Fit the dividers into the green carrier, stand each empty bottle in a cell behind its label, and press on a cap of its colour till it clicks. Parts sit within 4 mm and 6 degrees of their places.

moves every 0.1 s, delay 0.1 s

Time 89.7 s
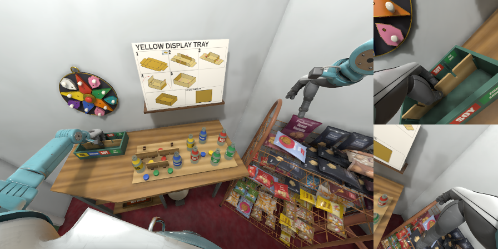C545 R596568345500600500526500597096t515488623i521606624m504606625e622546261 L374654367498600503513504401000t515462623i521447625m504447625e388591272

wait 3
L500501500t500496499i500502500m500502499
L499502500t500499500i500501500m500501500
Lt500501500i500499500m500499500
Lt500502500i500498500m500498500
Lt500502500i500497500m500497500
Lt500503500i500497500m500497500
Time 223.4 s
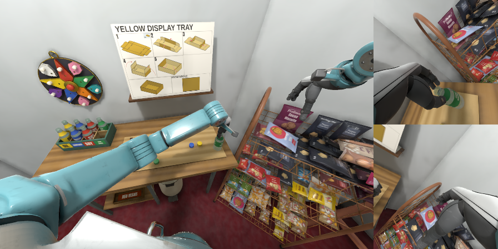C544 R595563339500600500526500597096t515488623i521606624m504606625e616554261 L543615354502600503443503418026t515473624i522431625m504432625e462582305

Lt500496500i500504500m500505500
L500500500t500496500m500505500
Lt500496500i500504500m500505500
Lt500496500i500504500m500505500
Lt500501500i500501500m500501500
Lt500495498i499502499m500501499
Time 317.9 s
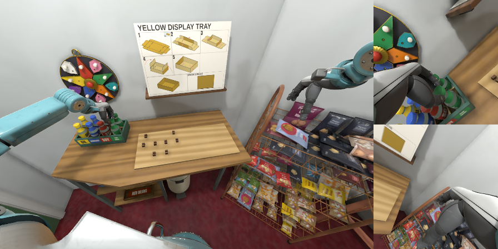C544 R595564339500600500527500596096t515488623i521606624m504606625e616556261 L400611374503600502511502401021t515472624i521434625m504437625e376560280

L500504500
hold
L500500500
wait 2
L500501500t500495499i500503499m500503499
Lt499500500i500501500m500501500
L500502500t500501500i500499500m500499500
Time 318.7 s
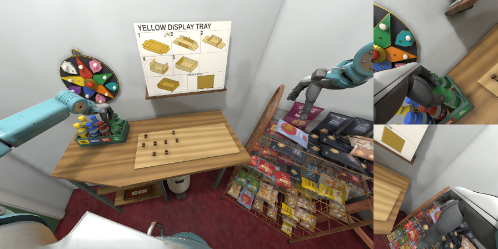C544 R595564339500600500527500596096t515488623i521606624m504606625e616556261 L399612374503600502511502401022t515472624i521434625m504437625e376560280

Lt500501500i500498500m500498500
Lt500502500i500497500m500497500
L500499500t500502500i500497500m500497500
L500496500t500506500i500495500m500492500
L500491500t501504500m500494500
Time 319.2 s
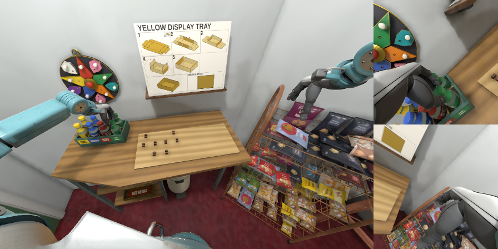C544 R595564339500600500527500596096t515488623i521606624m504606625e616556261 L399612374503600502511502401027t514475625i521431626m504434626e376561280

L500489500
L500488500t500494500i500504500m500505500
L500491500t500493500i500505500
L500494500t500493500i500506500m500506500
L500496500t500494500i500506500m500506500
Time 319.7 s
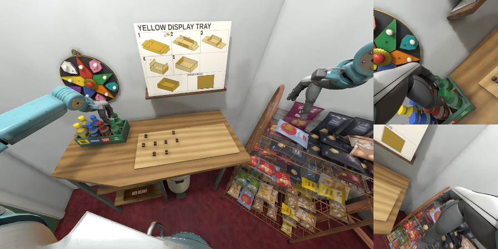C544 R595564339500600500527500596096t515488623i521606624m504606625e616556261 L399608374503600502511502401028t515474625i521431626m504432626e376559280

L500497501t500495500i500506500m500506500
L500498501t500495500i500506500m500506500
L500498500t500495500i500506500m500506500
Lt500495500i500506500m500505500
Lt500498499i500502499m500502499
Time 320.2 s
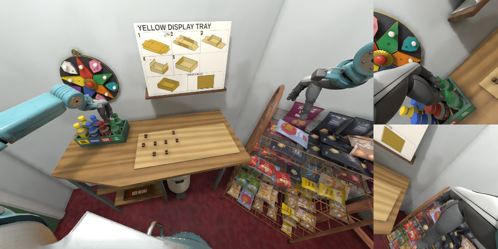C544 R595564339500600500527500596096t515488623i521606624m504606625e616556261 L400606374503600502511502401012t515467625i521439626m504440626e376558280

L500500500t500493498i500505499m500503499
Lt500498499i500502499
Lt500494498i500504499m500503499
Lt501492498i499506498m501503499
Lt501490497i499506498m501503499
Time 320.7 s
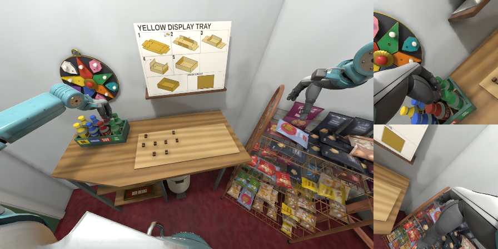C544 R595564339500600500527500596096t515488623i521606624m504606625e616556261 L399606374503600502511502401000t515460623i521446624m504445625e376558280

hold
Lt500505502i500497501m500497501
L500500500499500501500t500506502
L501501500498500502500
L502505500498500503500
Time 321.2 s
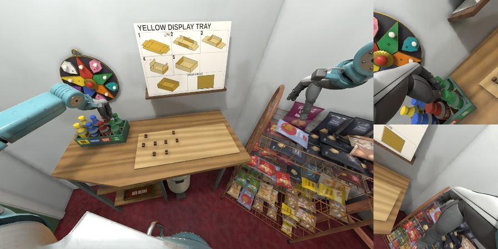C544 R595564339500600500527500596096t515488623i521606624m504606625e616556261 L400606374502600501511501401002t515461624i521444625m505444625e376559280

L501511500
L501514500
L500513499
L500512498
L500516497
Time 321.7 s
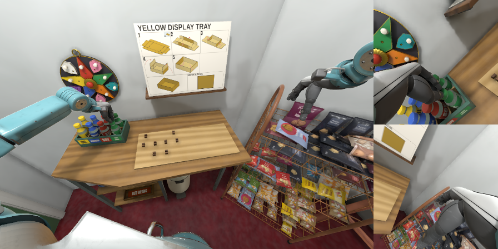C544 R595564339500600500527500596096t515488623i521606624m504606625e616556262 L400610374500600501511501401003t515462624i521444625m505444625e377561281

L500521497i501500501m499500501
L500525496
L500526496
L500527496m500499501
L500524496t501498500m500498501
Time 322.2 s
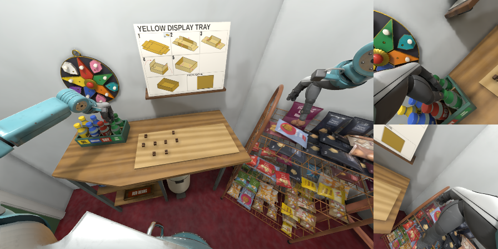C545 R598565337500600500526500597096t515488623i521606624m504606625e618557260 L402611372500600504512504401003t514464625i521446625m504446625e379562278

L500519497i501497501
L500511498t501497500m500497501
L500500500i500497501
L499493506t501497499i500497501
L498489516t501499500i500497501
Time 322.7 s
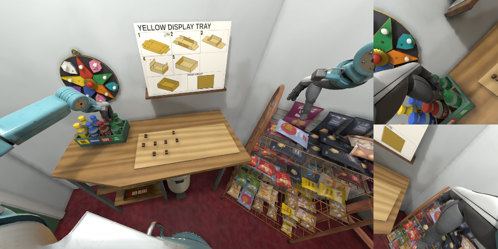C544 R595564339500600500527500596096t515488623i521606624m504606625e616556262 L400609374500600500511500401003t515462625i522444626m504443625e377561281

L497491525t500501500i499500500m500501500
L496497532i500501499
L496504530
L498509519
L499512508
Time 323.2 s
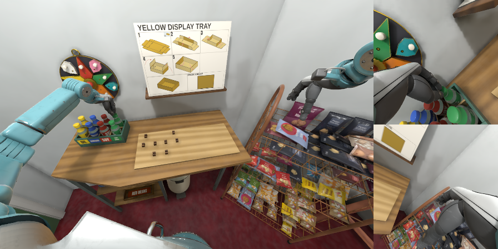C544 R595564339500600500527500596096t515488623i521606624m504606625e616556261 L398608387501600500511499401003t515462625i521444625m504444626e386566291

L500512501
L500513498
L500517497
L500521497
L500524496i500499501m500498501
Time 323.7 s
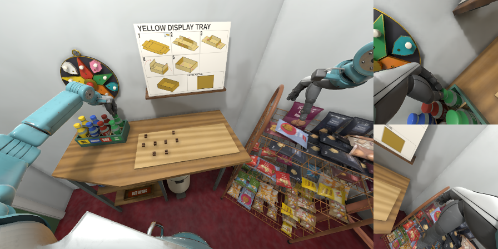C545 R598565337500600500526500597096t515488623i521606624m504606625e618557260 L400611386500600502512502401003t515463625i521445625m504445625e390570290

L500526496
hold
L499520498t500499499
L499507500i499498502m500498502
L499498501t501498500m500497502
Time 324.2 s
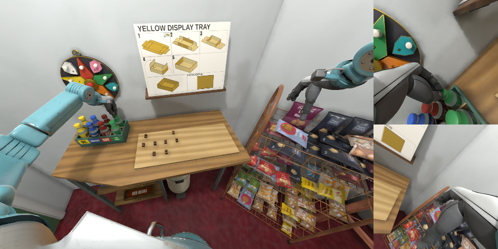C545 R598565338500600500526500596096t515488623i521606624m504606625e618557260 L400611386500600503512503401003t515463624i521446625m504445625e389570290

L499491500i500497501
L500488499t500500501i500496501
Li501500499m500501499
Lt500501500
hold
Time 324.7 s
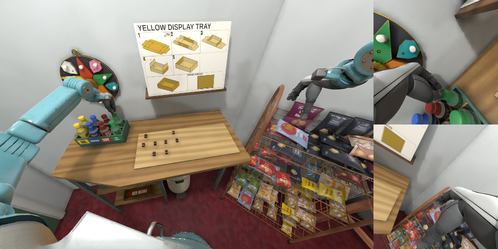C544 R595564339500600500527500596096t515488623i521606624m504606625e616556262 L398606388500600500511500401004t515462625i521443626m504443626e387567293

hold
hold
L494500499
L486500498
L475500497
L468501495e491492493
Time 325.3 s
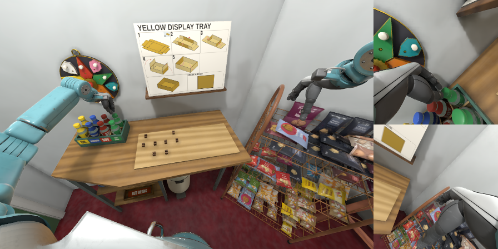C544 R595564339500600500527500596096t515488623i521606624m504606625e616556261 L394606388500600500511500401004t515463625i521444626m504443625e386566292

L471500496e492491494
L480501497
L491507499
L497513499
L500514499
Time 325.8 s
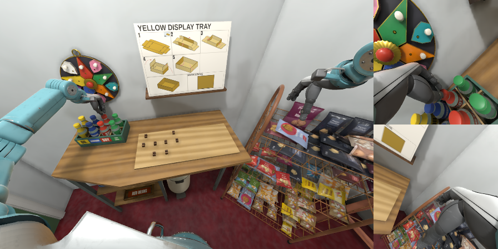C544 R595564339500600500527500596096t515488623i521606624m504606625e616556261 L384608386500600500511500401004t515463625i521444626m504443625e384564290

L500512499
L501514498
L501518497t500499500
L501523496
L501526496
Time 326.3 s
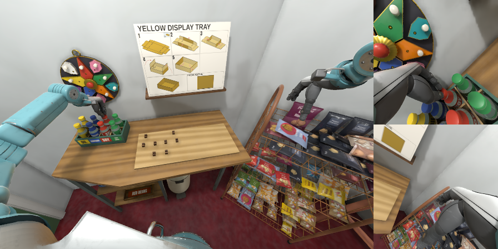C545 R596567339500600500526500597096t515488623i521606624m504606625e617559262 L384613385500600503512503401004t515463625i521444625m504444625e384568288

L500527496
L500526497m500501501
L500522498t501498499i499500500
L500515498
L500505499m500500501
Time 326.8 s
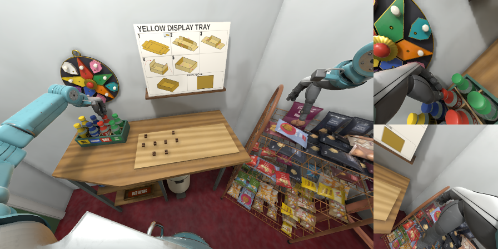C545 R596567339500600500526500597096t515488623i521606624m504606625e617559262 L384613385500600503512503401004t514464625i521445625m504445625e384568288

L500496498t501497499i500499501
L501491490
L502489480
L503494471t500501501
L505500468
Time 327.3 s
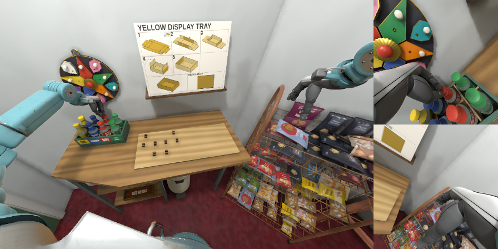C544 R595564339500600500527500596096t515488623i521606624m504606625e616556261 L384607380500600500511500401002t515461624i521444626m504444626e378560282

L505507475
L503511486m500500499
L501513495
L500512498
L500515497i500500499
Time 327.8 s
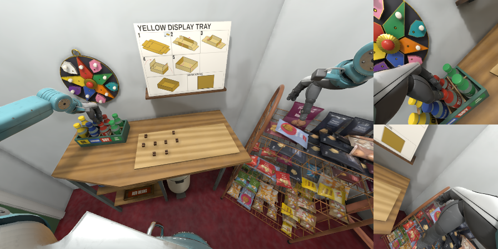C544 R595564339500600500527500596096t515488623i521606624m504606625e616556261 L386610372500600501511501401003t515462625i521444626m504445625e373553277

L500519497
L500523496t500499499
L500526496
L499526496t501498499i501501500m500499501
L499524496i501499500
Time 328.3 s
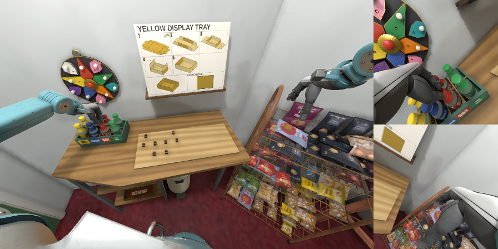C545 R596567339500600500526500597096t515488623i521606624m504606625e617559262 L386613371500600503512503401005t514464624i521444625m504445624e374556275

L499513498t501493498i500501499m500500501
L499501500t501492498i500502499m500501500
L499493501
L500488500
L500489500t501497499
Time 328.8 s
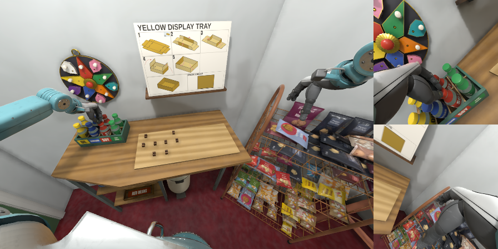C544 R595564339500600500527500596096t515488623i521606624m504606625e616556261 L385608372500600500511500401000t515458623i521445624m504445624e373552277

L500495500t501497499i500502500
Lt501496499
Lt501495498i499503499m500501499
Lt501495498i499504498
Lt500506502i500499501m500498501
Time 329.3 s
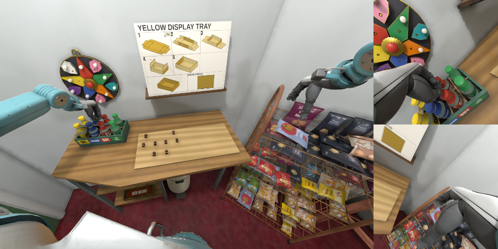C544 R595564339500600500527500596096t515488623i521606624m504606625e616556261 L386606372500600500511500401000t515456622i521446624m504446624e373552277

hold
Lt500506502
hold
L497500499
L491501499
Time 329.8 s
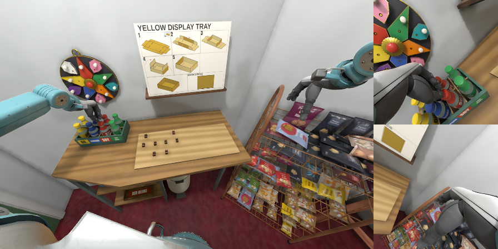C544 R595564339500600500527500596096t515488623i521606624m504606625e616556261 L386606372500600500511500401003t515462624i521444625m504444625e373552277

L481501498
L470500496
L468499496
L475500497
L486504498
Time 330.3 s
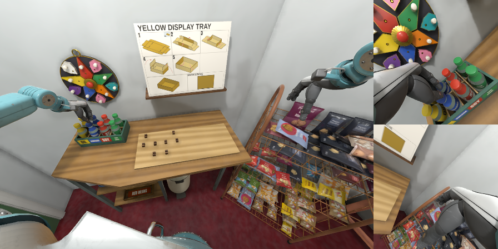C544 R595564339500600500527500596096t515488623i521606624m504606625e616556261 L373606370500600500511500401003t515462624i521444625m504444625e371546275

L494511499
L499514500
L500513499
L501512498
L501516497
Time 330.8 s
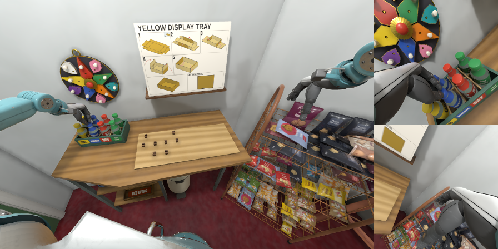C544 R595564339500600500527500596096t515488623i521606624m504606625e616556262 L371610370500600501511501401003t515463624i521445625m504445625e371548275

L501520496i500498501
L500524496t500499500m500499501
L500526495
Lt501498500
L500524496i500497501m500499502
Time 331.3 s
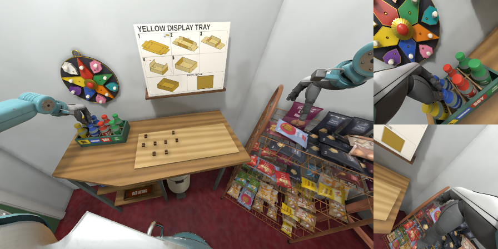C545 R596567339500600500526500597096t515488623i521606624m504606625e617559262 L371613369500600503512503401003t514464625i521446625m504445625e372550274

L500519497
L500511498t501497500i500496501
L500500499m500498502
L499493505t501497499
L497489515
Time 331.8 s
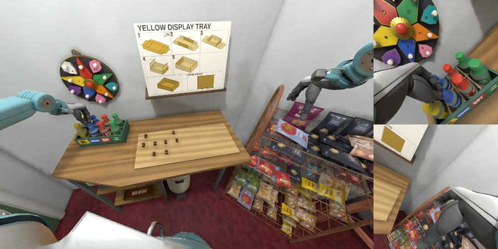C544 R595564340500600500527500596096t515488623i521606624m504606625e616556262 L371609371500600500511500401003t515461625i521442626m504444626e372548275

L496491525t500501500i500501500m500500499
L495498532i500502500
L497505530
L499510519
L499512507
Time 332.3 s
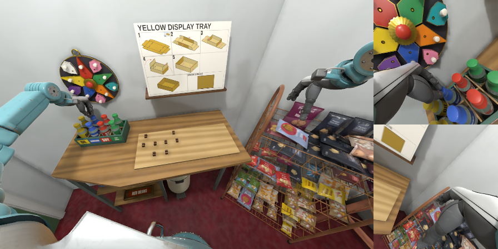C544 R595564339500600500527500596096t515488623i521606624m504606625e616556261 L369608383501600500511500401003t515462624i521444626m504444625e381561287

L499512501
L500514498
L500518497i500499500
L499522497
L499525496
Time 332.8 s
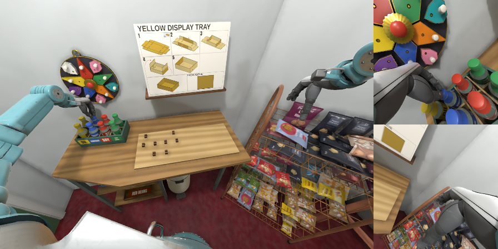C545 R596567339500600500526500597096t515488623i521606624m504606625e617559262 L370613383500600503512503401003t515463625i521445625m504445625e384566287

L500527496
Li501498500m500499501
L499520498
L499508500i501498501
L499498501
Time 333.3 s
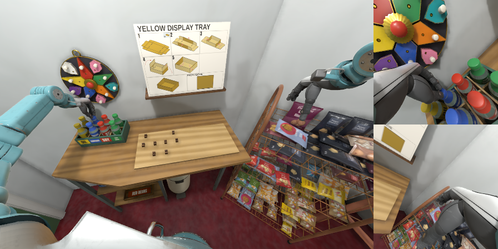C545 R596567340500600500526500597096t515488623i521606624m504606625e617559262 L369613383500600502512502401003t515463625i521445624m504445625e384566288

L499491500
L500488499i500497501m500499501
L500491499i499500500
hold
hold
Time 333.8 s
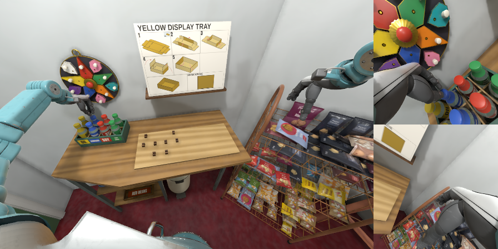C544 R595564339500600500527500596096t515488623i521606624m504606625e616556262 L369606384500600500511500401004t515462625i521443626m504443626e382562290

Li500501500
Lm500501499
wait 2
L495501500500497500500
L490500499500492500500
L484500498500487500500
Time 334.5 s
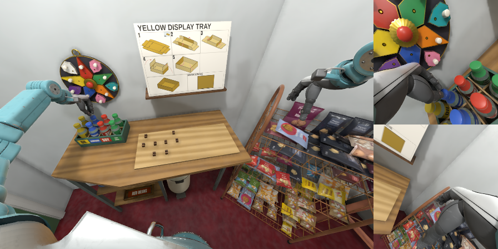C544 R595564339500600500527500596096t515488623i521606624m504606625e616556261 L368606384500600500514500401003t515462625i521444626m504444625e382562289

L479500497500484500500
L476500497500482500500
L476500498500482500500
L481501498500485500500
L487502498500490501500
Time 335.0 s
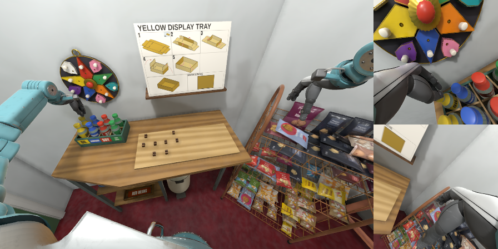C544 R595564339500600500527500596096t515488623i521606624m504606625e616556261 L358606383501600500540500408003t515462625i521444626m504444625e383561290

L493507499500495501500
L498513500500498500500
L501514500
L501512499
L501514498
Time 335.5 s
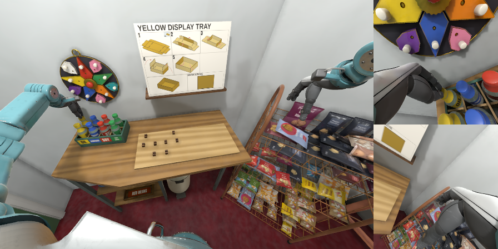C544 R595564339500600500527500596096t515488623i521606624m504606625e616556261 L354610383500600501549501413003t515462625i521444626m504445625e384562291

L501519497
L501523497m500499501
L501526497
L501527497
hold
